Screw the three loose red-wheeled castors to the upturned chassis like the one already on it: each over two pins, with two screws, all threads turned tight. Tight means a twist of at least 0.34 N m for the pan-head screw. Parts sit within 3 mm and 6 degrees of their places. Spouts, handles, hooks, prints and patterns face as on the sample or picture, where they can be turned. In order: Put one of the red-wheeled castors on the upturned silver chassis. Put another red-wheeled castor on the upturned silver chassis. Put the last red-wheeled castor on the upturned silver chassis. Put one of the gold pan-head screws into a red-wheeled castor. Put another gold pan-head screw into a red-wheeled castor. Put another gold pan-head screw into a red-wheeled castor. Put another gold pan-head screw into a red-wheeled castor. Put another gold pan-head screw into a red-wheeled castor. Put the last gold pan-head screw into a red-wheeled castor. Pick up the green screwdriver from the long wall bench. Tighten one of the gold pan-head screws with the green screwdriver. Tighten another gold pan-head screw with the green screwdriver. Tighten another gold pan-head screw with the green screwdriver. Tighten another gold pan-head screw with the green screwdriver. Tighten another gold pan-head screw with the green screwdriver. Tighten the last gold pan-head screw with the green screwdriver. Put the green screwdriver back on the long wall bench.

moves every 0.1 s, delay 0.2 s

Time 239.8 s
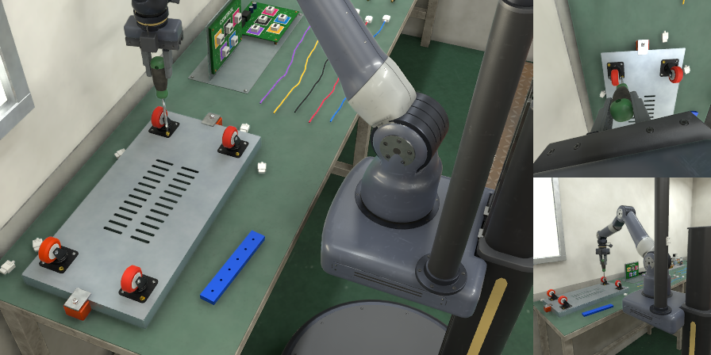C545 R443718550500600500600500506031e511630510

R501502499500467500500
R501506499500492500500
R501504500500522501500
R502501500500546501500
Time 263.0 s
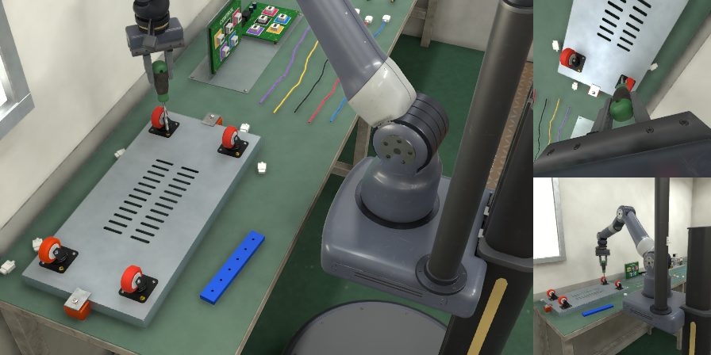C545 R443720549500600500403500474031e510631510

R501500500500526501500
R500500500500525501500
R500500500500519500500
R501499500500493500500
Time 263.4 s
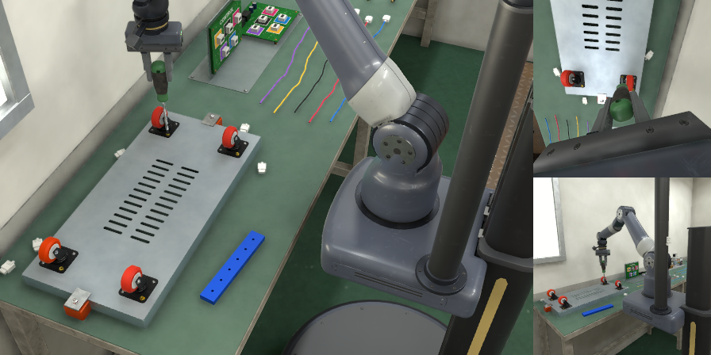C545 R443720549500600500400500507031e510631510

hold
hold
hold
hold
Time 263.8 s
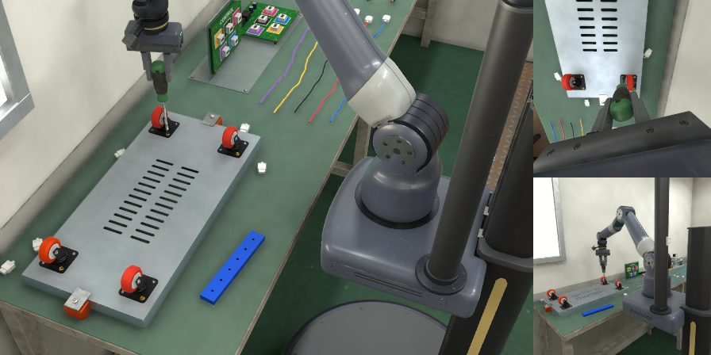C545 R443720549500600500400500509031e510631510

R504493498500492500500
R506487497500481500500
R505480497500468500500
R503476499500456500500
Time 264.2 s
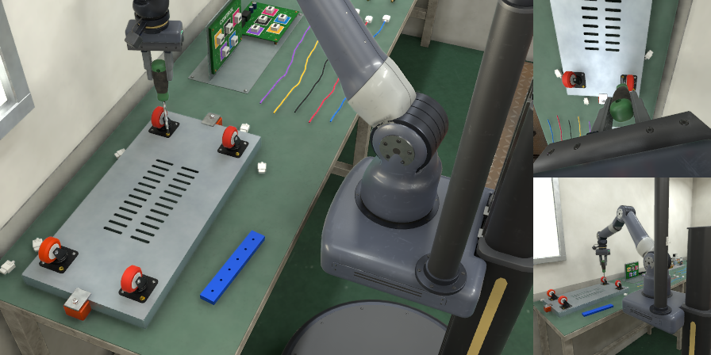C545 R444718549500600500400500500031e511630510

R502473500500450500500
R502473501500447500500
R501475503500445500500
R499480506500446500500
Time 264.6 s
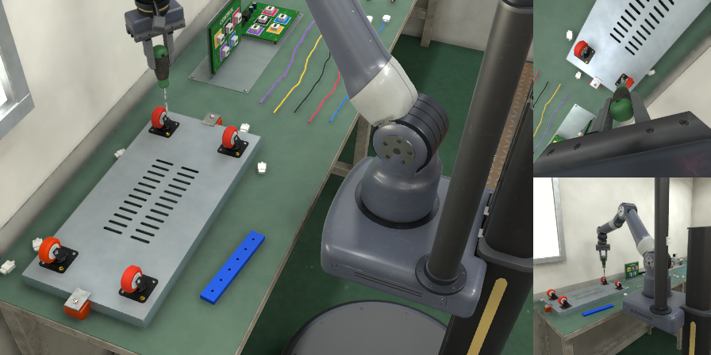C545 R445706549500600500428500430031e515626507

R495484511500447500500
R493489515500446500500
R491494519500446500500
R490498520500446501500
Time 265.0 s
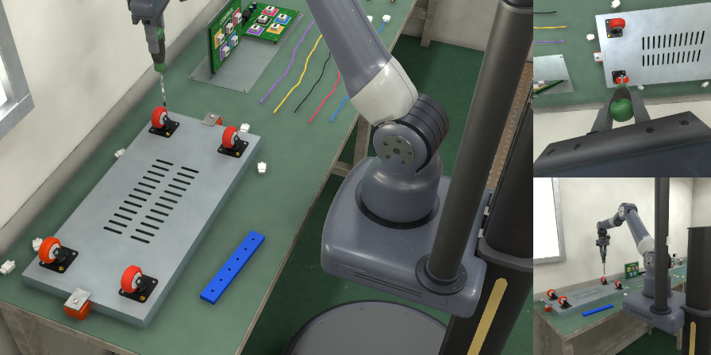C545 R443699553501600500502500400031e513628510

R490502520500446501500
R491506518501447500500
R492511515501445500500
R495515510500445500500
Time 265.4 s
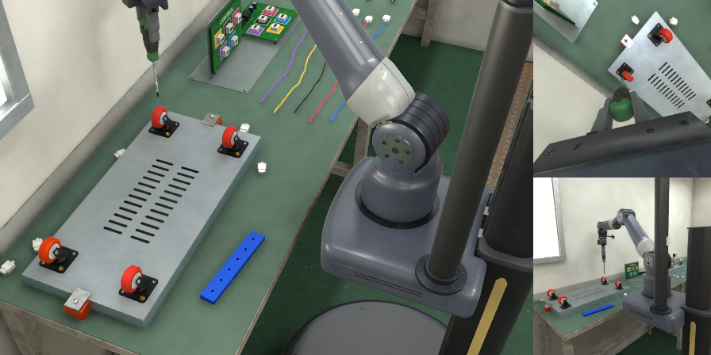C545 R438700561500600499566499425031e509634514

R498519505500446500500
R500522502500447501500
R501524499500449501500
R502522498500454500500
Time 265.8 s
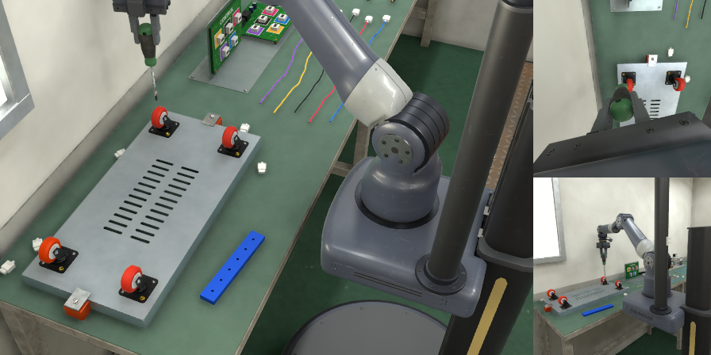C545 R436709565500600500600500509031e505640518

R504516497500463500500
R505510497500475500500
R504503498500488500500
R501500499
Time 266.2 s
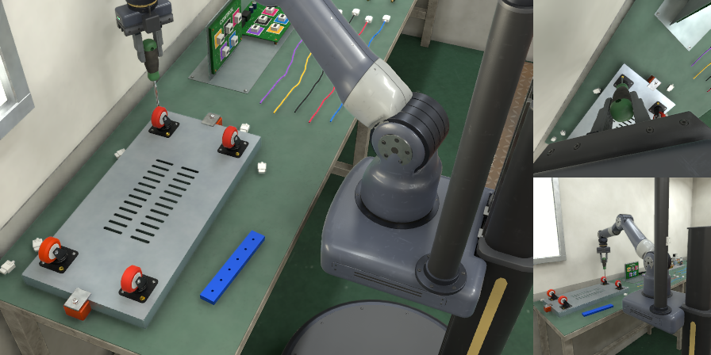C545 R437716564500600500582500557031e505641518

hold
R501499499500500501500
hold
hold
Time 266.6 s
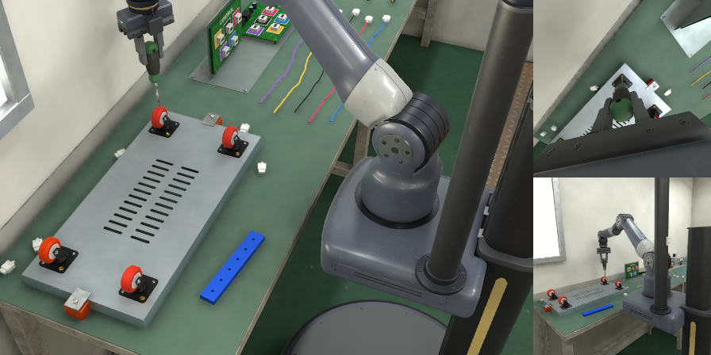C545 R437717564500600500579500562031e505640518

R501504500
R501508500500504499500
R501506500500524499500
R502502500500546500500
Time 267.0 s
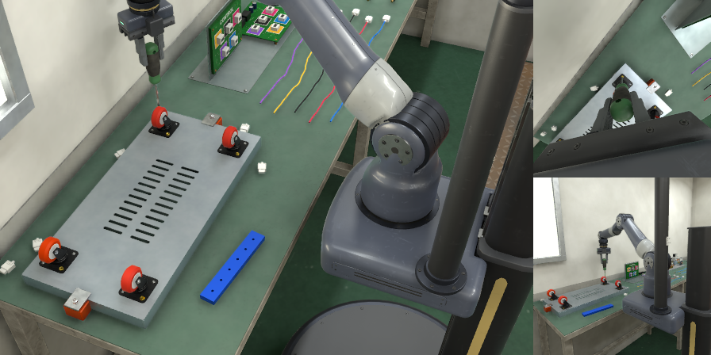C545 R437718564500600500579500561031e505640518

R502502500500556500500
R502502500500558500500
R502501500500559500500
R502501500500559500500
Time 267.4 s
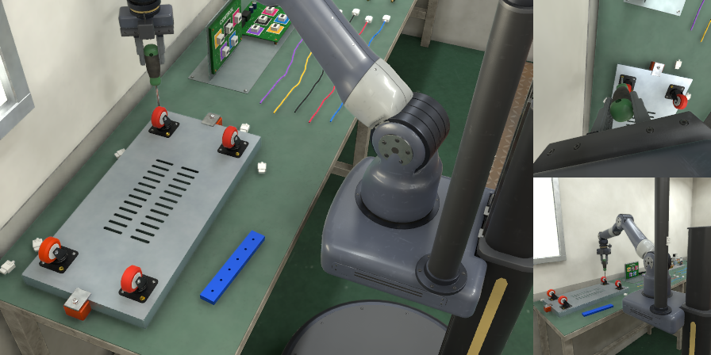C545 R437719564500600500599500488031e505640518

R502501500500559500500
R502501499500559500500
R502501499500558500500
R501501499500559500500
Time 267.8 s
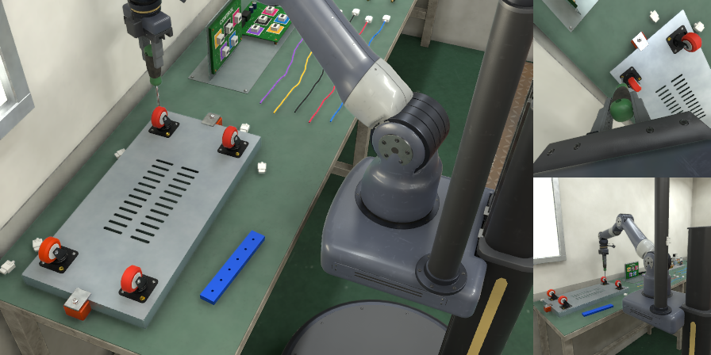C545 R438719564500600500563500422031e505640518

R501501499500558500500
R501501499500558500500
R501501499500559500500
R501501499500558500500
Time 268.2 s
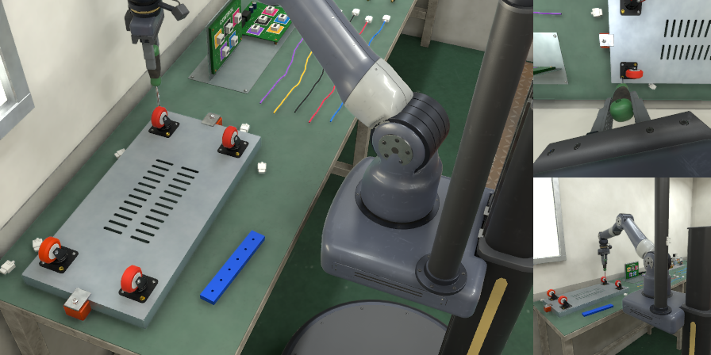C545 R438719563500600500469500405031e505640518

R501501499500558500500
R501501499500559500500
R500501499500558500500
R500501499500559500500
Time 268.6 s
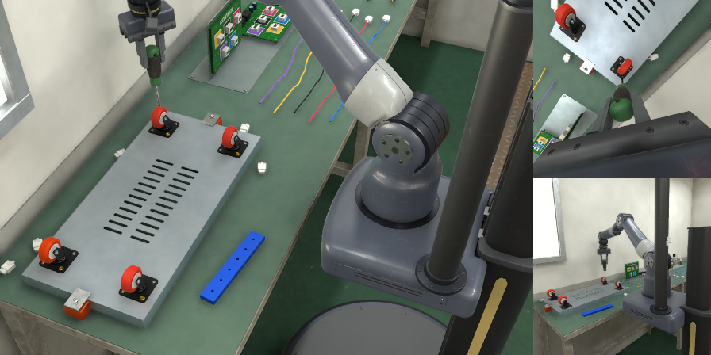C545 R438719563500600500412500453031e505640518

R501501500500558500500
R501501500500559500500
R501501500500558500500
R500501500500554500500
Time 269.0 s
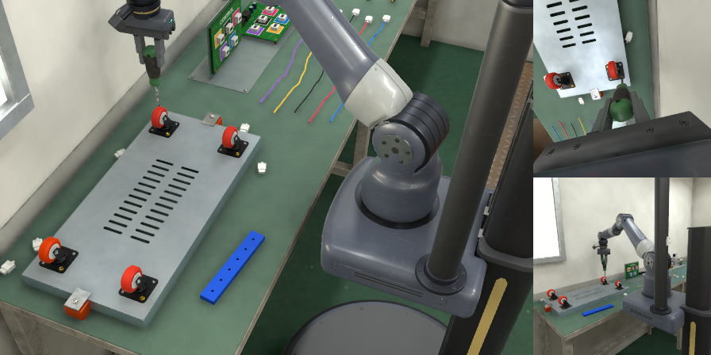C545 R437719563500600500408500538031e505640518

R501501500500535500500
hold
hold
hold
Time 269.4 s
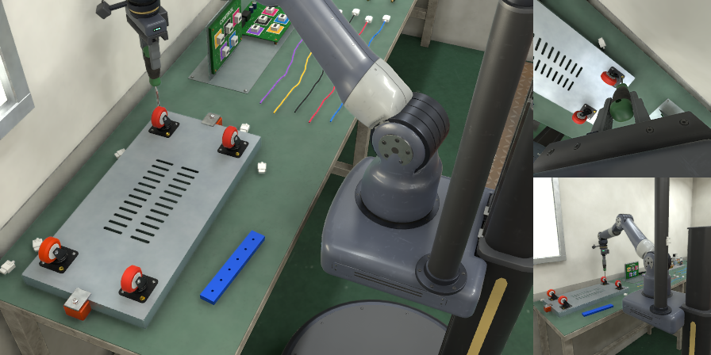C545 R437719563500600500448500585031e505640518

R501497500500495500500
R501494500500488500500
R501494499500470500500
R502496499500452500500
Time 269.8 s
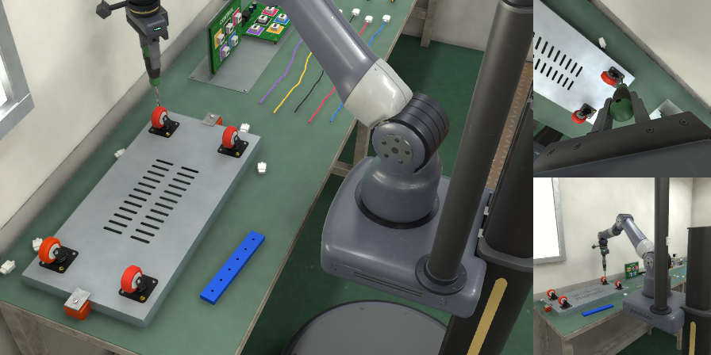C545 R437718563500600500441500581031e505640518

R502498499500446500500
R502499500500444500500
R502499500500444500500
R502499500500444500500
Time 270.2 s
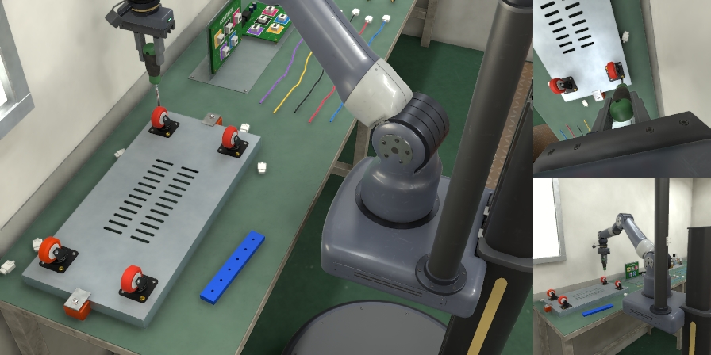C545 R438718563500600500401500516031e505640518

R501499500500444500500
R501499500500443500500
R501499500500444500500
R502499501500443500500
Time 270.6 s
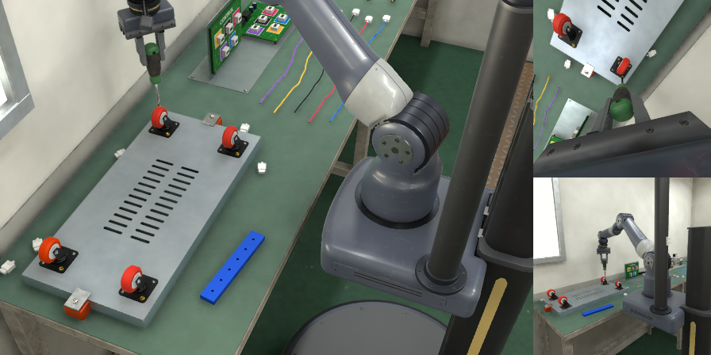C545 R438718563500600500423500437031e505639518

R502499501500445500500
R501499501500443500500
R500499500500444500500
R501499500500444500500
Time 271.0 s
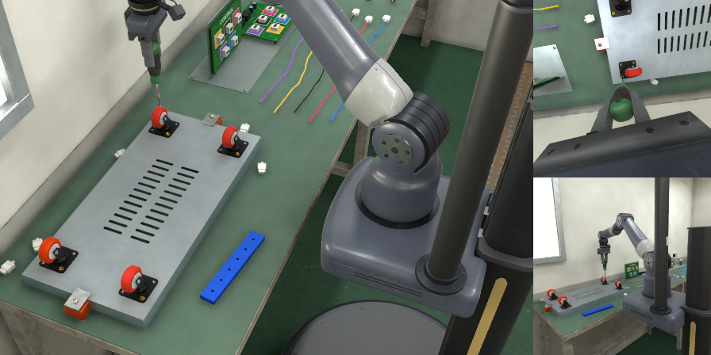C545 R438718563500600500487500401031e506639518

R501499500500444500500
R500499500500443500500
R500499500500443500500
R500499500500443500500
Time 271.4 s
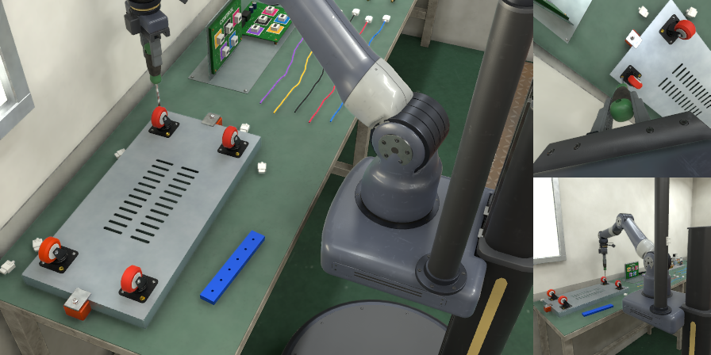C545 R438718564500600500566500424031e506640518

R501499500500443500500
R501499499500443500500
R501499499500444500500
R500500499500447500500
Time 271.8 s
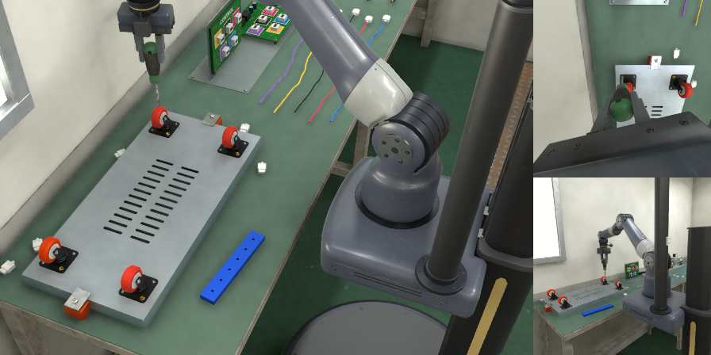C545 R437718564500600500599500511031e505640518

R500503500500468500500
R501506500500493500500
R502504500500522500500
R502501500500545500500
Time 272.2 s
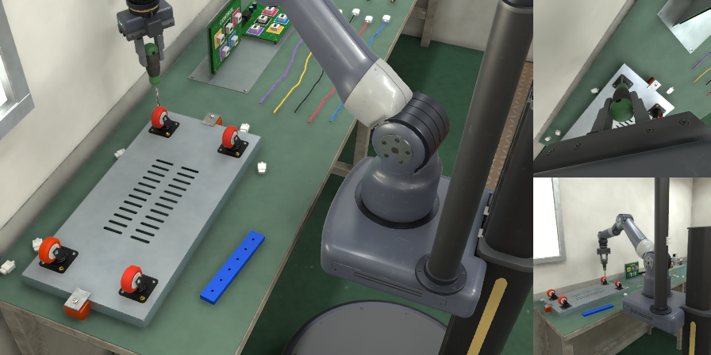C545 R437719564501600500582500557031e505640518

R502501500500555500500
R502501500500557500500
R502501500500559500500
R502501500500558500500
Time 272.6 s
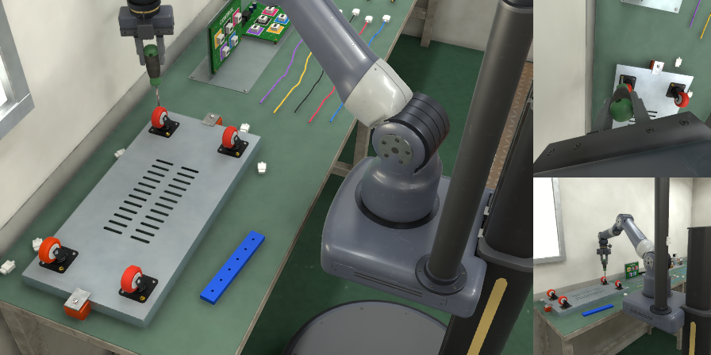C545 R438719564500600500599500483031e505640518

R502501499500557500500
R501501499500557500500
R501501499500558500500
R501501499500558500500
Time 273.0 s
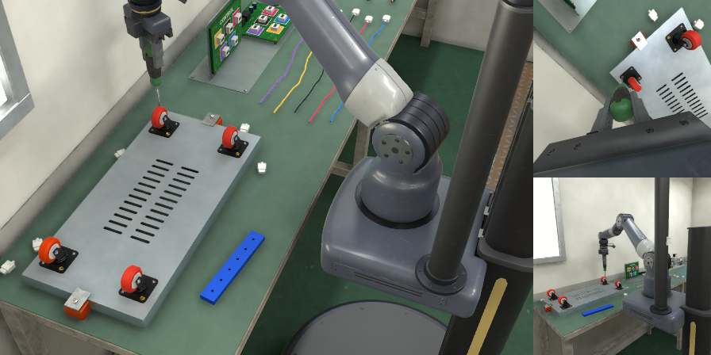C545 R438719564500600500560500420031e505640518

R501501499500559500500
R501501499500559500500
R501501499500557500500
R501501499500558500500
